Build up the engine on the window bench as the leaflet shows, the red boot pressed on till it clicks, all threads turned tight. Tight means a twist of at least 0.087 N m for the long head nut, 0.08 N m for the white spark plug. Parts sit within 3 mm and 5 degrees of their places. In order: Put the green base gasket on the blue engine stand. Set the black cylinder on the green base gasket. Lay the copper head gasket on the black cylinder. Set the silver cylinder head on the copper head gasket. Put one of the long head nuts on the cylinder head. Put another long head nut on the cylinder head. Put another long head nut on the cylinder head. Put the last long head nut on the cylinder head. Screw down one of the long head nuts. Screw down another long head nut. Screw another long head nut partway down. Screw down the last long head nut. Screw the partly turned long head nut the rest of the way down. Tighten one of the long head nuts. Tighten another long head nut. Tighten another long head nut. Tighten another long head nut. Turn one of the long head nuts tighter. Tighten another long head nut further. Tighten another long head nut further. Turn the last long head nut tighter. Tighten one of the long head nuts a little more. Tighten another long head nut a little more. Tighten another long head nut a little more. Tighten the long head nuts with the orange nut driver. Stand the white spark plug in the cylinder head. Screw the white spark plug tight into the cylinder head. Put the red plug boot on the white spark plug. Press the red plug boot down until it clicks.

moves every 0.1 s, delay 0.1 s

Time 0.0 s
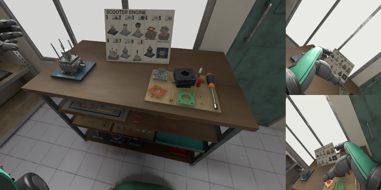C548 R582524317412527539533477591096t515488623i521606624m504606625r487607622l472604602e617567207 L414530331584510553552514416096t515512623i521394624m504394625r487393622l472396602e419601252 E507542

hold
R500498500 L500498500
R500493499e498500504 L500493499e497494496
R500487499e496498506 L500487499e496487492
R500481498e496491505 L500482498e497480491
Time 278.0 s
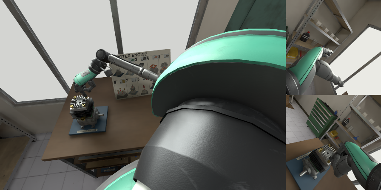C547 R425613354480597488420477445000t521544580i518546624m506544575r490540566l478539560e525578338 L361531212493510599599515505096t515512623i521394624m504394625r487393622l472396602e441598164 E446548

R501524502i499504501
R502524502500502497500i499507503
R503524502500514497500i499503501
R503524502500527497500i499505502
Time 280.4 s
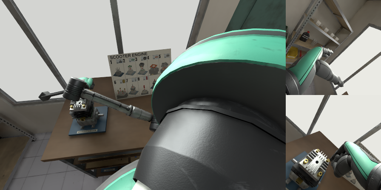C547 R427610352493598521465478591000t521544580i517548624m506544575r490540566l478539560e518600308 L361531212493510599599515505096t515512623i521394624m504394625r487393622l472396602e441598162 E446548

Ri500501500
hold
hold
Ri500499500
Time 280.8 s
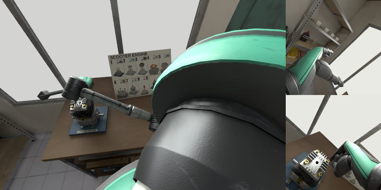C547 R427610352493598521465478591000t521544580i517548624m506544575r490540566l478539560e518600309 L361531212493510599599515505096t515512623i521394624m504394625r487393622l472396602e441598162 E446548

R501500500500491500500i500498500
R501500501500474500500i500499500
R501499503500462501500i500501500
R501499503500458501500e542483530
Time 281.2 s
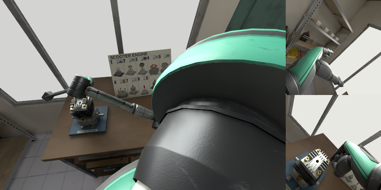C547 R427610352490598519449478584000t521544580i517547624m506544575r490540566l478539560e524600312 L361531212493510599599514505096t515512623i521394624m504394625r487393622l472396602e442598163 E446548

R501499503501457501500i500501500
R500498503501457500500
R499500502500467501500i500502501
R499504502499484501500
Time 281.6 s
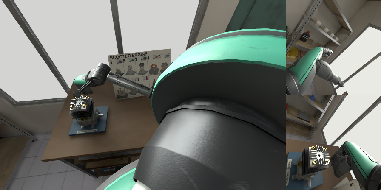C547 R426610352481598509410479538000t521544580i518546624m506544575r490540566l478539560e538590325 L361531212493510599599515505096t515512623i521394624m504394625r487393622l472396602e441598162 E446548

R500508500
R500509499500499501500
R500510500
R500510501500500500500
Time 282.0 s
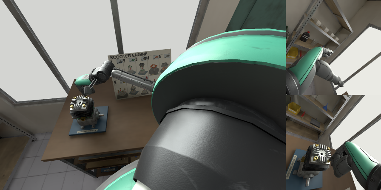C547 R426613352479598506406478524000t521544580i518548625m506544575r490540566l478539560e541588327 L361531212493510599599515505096t515512623i521394624m504394625r487393622l472396602e441598162 E446548

R501515501i499501500
R501520501
R501522500499507497500
R501523500498520497500i499502501
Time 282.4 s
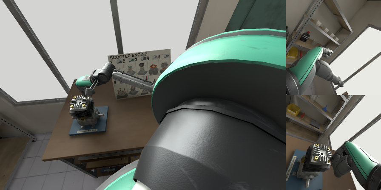C547 R425614353476597506406475524000t521544580i517546624m506544575r490540566l478539560e540589328 L361531212493510599599515505096t515512623i521394624m504394625r487393622l472396602e441598163 E446548

R502523500498529497500
R502523500498532496500
R501524501497532496500i499502501
R501524502497533496500
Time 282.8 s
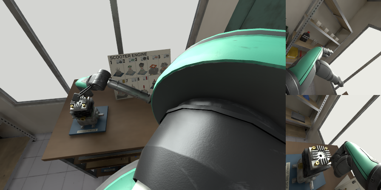C547 R425613353479597514421474556000t521544580i517548625m506544575r490540566l478539560e535597318 L361531212493509599599515505096t515512623i521394624m504394625r487393622l472396602e441598164 E446548

R501525502497533496500
R502525502497533496500
R502525502497526496500
hold
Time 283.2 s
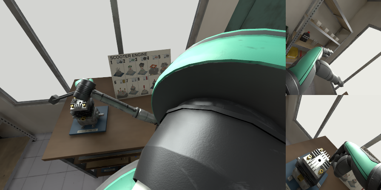C547 R425613353486597521455474586000t521544580i517547624m506544575r490540566l478539560e522602306 L361531212493509599599515505096t515512623i521394624m504394625r487393622l472396602e441598164 E446548

R503525503497504496500
hold
hold
R503517503
